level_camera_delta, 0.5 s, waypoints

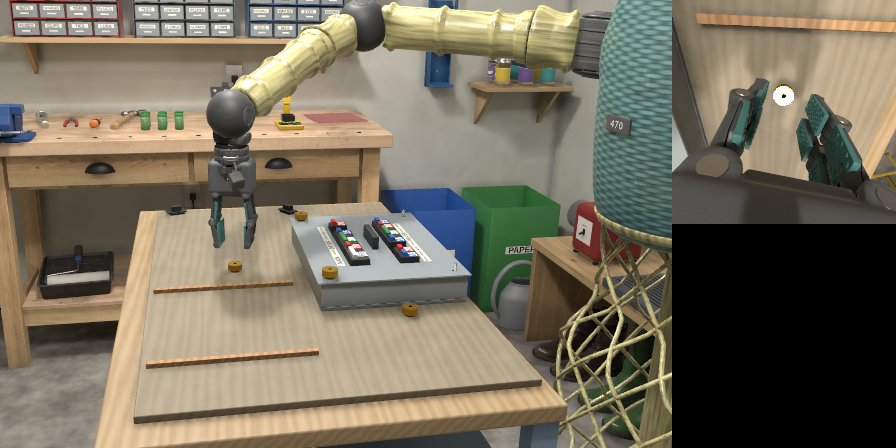R -185 444 1293, 0 100 0, -100 0 6, 44. Base. Camera 528, 1 31 95, 100 -2 0

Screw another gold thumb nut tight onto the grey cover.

R500551500501498500500 B500500500
